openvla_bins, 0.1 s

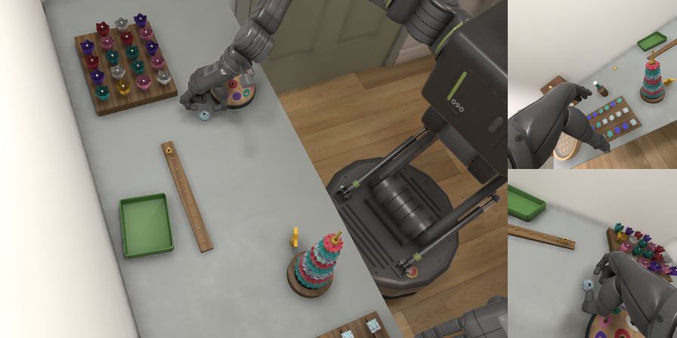R -120 -143 1148, -9 64 76, -99 0 -11, 20, tips 17 23 107, 17 72 107, 7 44 74, -10 41 65, -21 39 60. L 298 234 687, -13 40 91, 92 -30 26, 96, tips 15 12 123, 21 -106 124, 4 -106 125, -13 -107 122, -28 -104 102. Camera 978, 9 -47 -88

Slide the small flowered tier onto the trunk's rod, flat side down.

126 130 133 128 128 128 53 128 128 128 128 128 128 128 128 128 128 128 128 128 128 128 128 128 128 128 128 128 255 128 128 128 128 128 128 128 128 128 128 128 128 128 128 128
